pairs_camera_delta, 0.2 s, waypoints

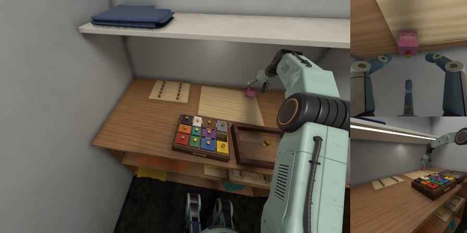R 516 -209 735, 21 11 97, -65 -73 22, 81, tips 0 -48 147, 42 24 146, -42 24 146. Base. Camera 560, 0 -62 -78

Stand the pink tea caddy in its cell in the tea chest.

position x=+6 y=+13 z=+32 grip=-16 thumb thumb_x=+0 thumb_y=+8 thumb_z=-1 index index_x=-9 index_y=-6 index_z=-1 middle middle_x=+9 middle_y=-6 middle_z=-1 | base forward=+0 left=+0 turn_left=+0.0
